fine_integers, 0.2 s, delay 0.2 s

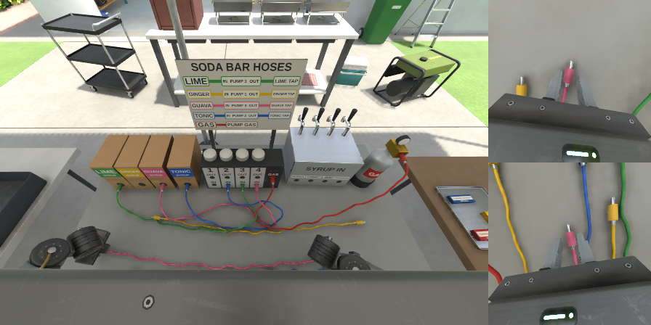R 227 -324 46, 4 -42 -91, -100 -10 0, 28. L 255 581 36, 5 40 -91, 99 -14 0, 28. Base. Head 0 54. Camera 123 1 823, 58 0 -81, 0 -100 0
22701,-32404,4614,20811,-18867,4600,2837,25546,58079,3601,-21344,-18570,-4518,2837,0,0,0,35,9478

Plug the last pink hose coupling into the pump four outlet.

22661,-32446,1639,20851,-18855,4599,2837,25489,58073,1665,-21367,-18571,-4551,2837,-6,0,0,29,9475
